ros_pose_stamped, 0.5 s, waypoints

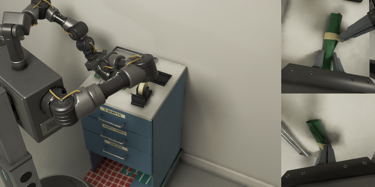R 500 8 28, 37 40 -84, -85 -21 -48, 2. L 521 83 17, 11 -46 -88, -97 -24 0, 26. Base. Camera -454 -1250 1441, 50 53 -69, 71 -70 -2
right_pose: {position: {x: 0.5002, y: 0.0076, z: 0.0276}, orientation: {x: -0.777, y: 0.562, z: -0.036, w: 0.281}}
right_gripper: {position: 0.0016}
left_pose: {position: {x: 0.5213, y: 0.0828, z: 0.0167}, orientation: {x: 0.762, y: -0.599, z: 0.192, w: 0.152}}
left_gripper: {position: 0.0262}
base: {forward: 0.0000, left: 0.0000, turn_left: 0.000}

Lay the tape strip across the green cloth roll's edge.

right_pose: {position: {x: 0.5002, y: 0.0075, z: 0.0273}, orientation: {x: -0.777, y: 0.562, z: -0.036, w: 0.280}}
right_gripper: {position: 0.0166}
left_pose: {position: {x: 0.5213, y: 0.0828, z: 0.0161}, orientation: {x: 0.762, y: -0.599, z: 0.192, w: 0.152}}
left_gripper: {position: 0.0238}
base: {forward: -0.0001, left: 0.0000, turn_left: 0.000}
